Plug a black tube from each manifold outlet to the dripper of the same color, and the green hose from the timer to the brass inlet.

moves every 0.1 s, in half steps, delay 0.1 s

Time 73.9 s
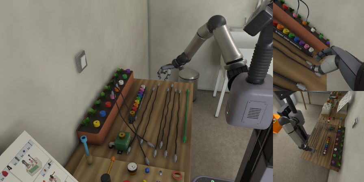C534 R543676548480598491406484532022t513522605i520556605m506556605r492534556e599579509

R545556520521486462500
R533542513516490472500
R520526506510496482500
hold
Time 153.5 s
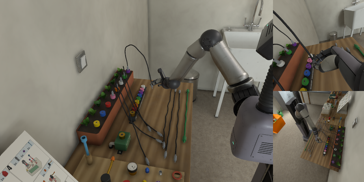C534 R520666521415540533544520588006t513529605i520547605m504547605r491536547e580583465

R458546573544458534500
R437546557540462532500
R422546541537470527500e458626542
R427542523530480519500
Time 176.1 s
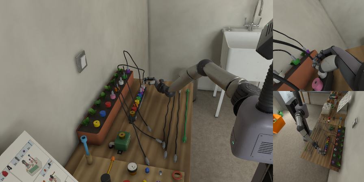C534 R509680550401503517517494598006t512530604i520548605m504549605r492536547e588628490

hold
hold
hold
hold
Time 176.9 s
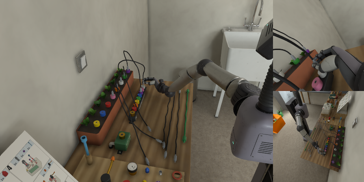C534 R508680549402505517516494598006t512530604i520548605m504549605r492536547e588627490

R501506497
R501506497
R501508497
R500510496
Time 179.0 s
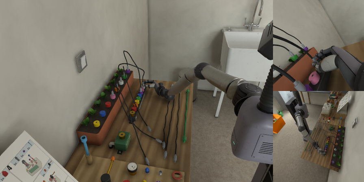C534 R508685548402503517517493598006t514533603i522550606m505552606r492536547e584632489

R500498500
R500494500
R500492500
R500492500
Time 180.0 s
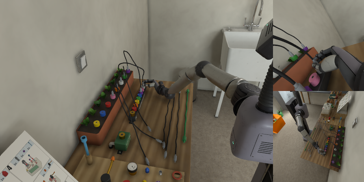C534 R508684549402506517516495599006t513530604i521548605m505550606r492536547e586630489

Rt502517493i498491496m499490495
R502496499t501508497i499498498m500497497r500499503
R503496501t500496500i500505500m500504499r500498506
R505498501t500493500i500508500m500506500r500498506
R512498500t501492501i500508501m500506501r500499505
R521500496i499504501m500503501r500500503
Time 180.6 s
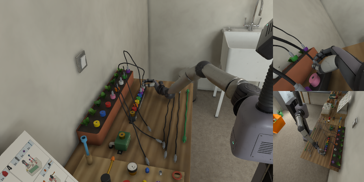C534 R508684549402505517516494598016t512525604i520554605m505554605r492534553e587630490

R538488493496502498500t500498500i500501500m500501500
R559470490491506496500
R571458478484512493500
R567456459475518490500
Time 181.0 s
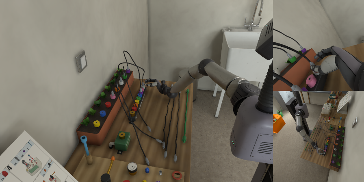C534 R515681549402507519519497598021t513522604i520556605m505556605r492534555e597624492

R551462438469520488500
R531468416465524484500e566446497
R514474396459526478500
R500480385456530473500
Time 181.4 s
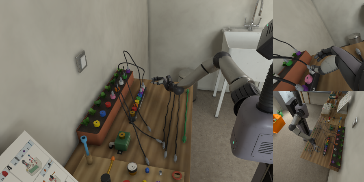C534 R524676539406518528531512594021t513522604i520556605m505556605r492534555e610615493

R493486380456532470500
R487490379457532468500
R483492379458532465500
R479492377458530462500
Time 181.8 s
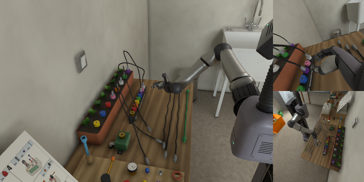C534 R523674520417541537550528582021t512522604i520556605m505556605r492534555e602603488

R476494376459528459500
R475494375459526459500
R476494376461526458500
R474496377460524457500
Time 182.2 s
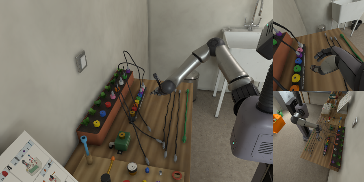C534 R520674501435567536569532565021t512522604i520556605m505556605r492534555e588595481

R474498377461522456500
R476504379460518454500
R476510379462516453500
R478520382461514451500
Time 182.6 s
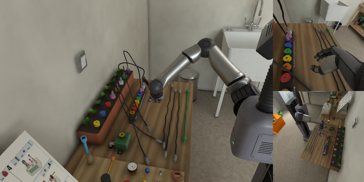C534 R517675481459587526584525549021t512522604i520556605m505556605r492534555e574595472

R477528385463512450500
R479536396465510454500
R482542408471508459500
R487538428476504468500
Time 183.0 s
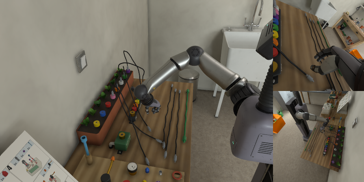C534 R513680462486599509592509539021t512522604i520556605m505556605r492534555e560603464

R490530445483502475500
R495518465488502484500
hold
hold
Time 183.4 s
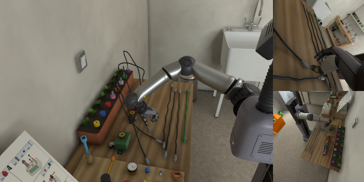C534 R512685454500600499593500537021t512522604i520556605m505556605r492534555e554609459

hold
hold
R499508503
R496518509
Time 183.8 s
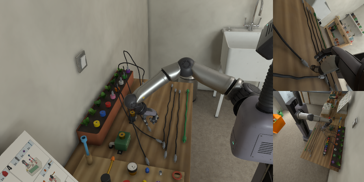C534 R512686453501600498593500536021t512522604i520556605m505556605r492534555e554610459

R494534518
R492544521
R494548518500498500500
R497544511
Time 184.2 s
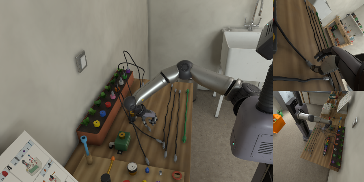C534 R511692457501600498593500536021t512522604i520556605m505556605r492534555e553614459

R499536503
R500526500
hold
hold
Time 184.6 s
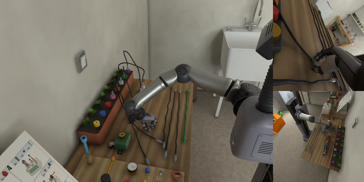C534 R511698457501600498593500537021t512522604i520556605m505556605r492534555e552618459

hold
Rt500501500m500499500
Rt500505500i500496500m500495500
hold
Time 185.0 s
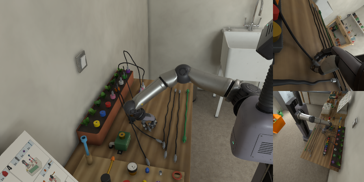C534 R511698457501600498593500537019t512523604i520556605m505555605r492534555e552618459

Ri499495500m500495500
R501502497t500504500i499495500m500495500
Rt500504500i500495500m500495500
Rt500499500i500494500m500500499
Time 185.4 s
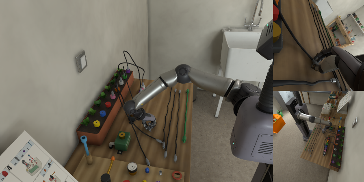C534 R511697458501600498593500537010t513527605i520551606m505550606r492534555e552618459

Ri500493500
Ri500493500
Rt500505499i499496499m500498500
Rt501514496i498494496m500494498r500500498
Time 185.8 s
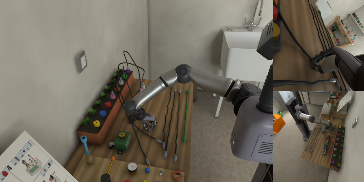C534 R511697457501600498593500537010t512526604i521546607m505550605r492534555e552618459

Rt502521493i497491495m500491497
Rt503523492i497488494m499489496r500500497
hold
R501502497r500500498
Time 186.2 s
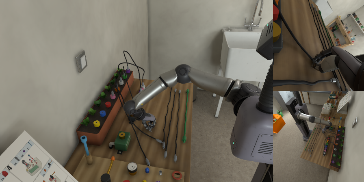C534 R511697457501600498593500537006t512529604i520547606m505549605r492534552e552618459

Rm500489495r500500498
Rt503521491r500500498
R502490499502500503500
R502470503505500509500r500500498
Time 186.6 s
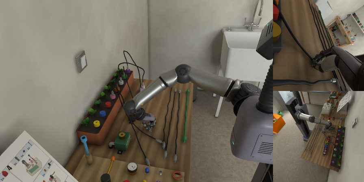C534 R511697457501600498593500537006t512529604i520547606m506549605r492534550e552617459

R504438514513498518500
R508406525521496527500
R512398539527492537500r500501499
R516408553533488546500
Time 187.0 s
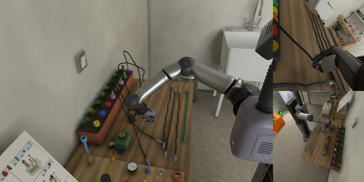C534 R511685462487599508591509540006t512529604i520547606m506549605r492534548e558606463

R518432564536484551500
R519450573537478553500r500501499
R518466576537474553500
R517476578536470551500
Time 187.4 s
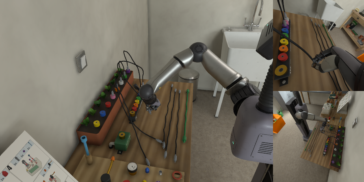C534 R513675474457587524581525553006t512529604i520547606m506549605r492535547e572594470

R518484580535468549500
R518488583536466548500
R516492584537464545500
R515496587537460545500e575522550
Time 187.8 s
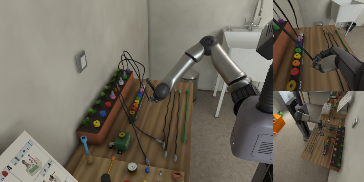C534 R515672489431566530561532573006t513529604i520547606m506549605r492536547e585591476

R515502589538458543500e575538555
R513506590538458540500e577552556
R507510589540456539500
R496510586542456538500
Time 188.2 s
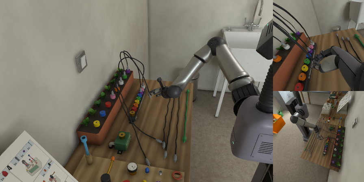C534 R516672504412541522535526590006t513529604i520547606m506549605r492536547e597599485

R475514574542456535500
R447516558543458532500
R426520540540466532500
R419526524536474532500
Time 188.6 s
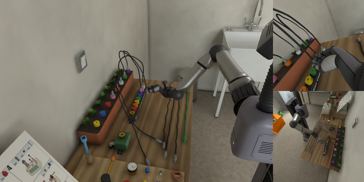C534 R509675515402519507509507599006t513529604i520547606m506549605r492536547e599612491

R430528508527482528500
R451528497519490524500
R473520493511496519500
hold
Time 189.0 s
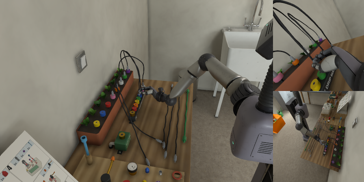C534 R500679516400505501501495600006t513529604i520547606m506549605r492536547e587621489

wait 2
R501498497
hold
R501498497499500498500
R500500496497500488500
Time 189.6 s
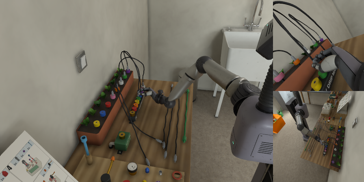C534 R500680516400502501501494600006t513529604i520547606m506549605r492536547e586623489

R497500495496500482500
R498502497495500484500
R501504497497500490500
R501508497
